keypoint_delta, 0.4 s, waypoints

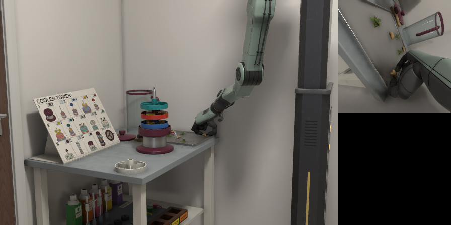R 185 540 2397, 15 88 44, -95 0 32, 15, tips 22 32 129, 23 81 130, 8 53 89, -13 48 80. Camera 548, 0 17 98, 100 1 0

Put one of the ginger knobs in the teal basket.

R500500500493500503507500498t500504500i500492500m500500500r500500500
